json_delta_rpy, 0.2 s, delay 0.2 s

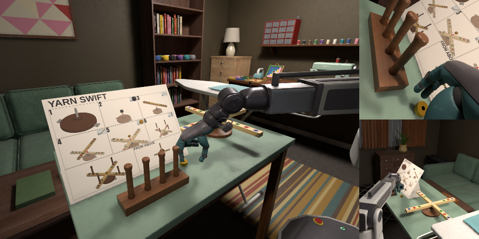R 469 557 54, 0 0 -100, 69 72 0, 50, tips 15 16 122, 24 80 123, 6 80 123, -9 32 78, -18 32 70. Base. Camera 68 926 400, 73 -58 -36, -62 -79 0

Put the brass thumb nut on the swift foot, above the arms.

{"arm": {"position": {"x": 7.8, "y": -0.6, "z": -0.1}, "rotation": {"roll": -0.1, "pitch": -0.1, "yaw": 11.9}}}
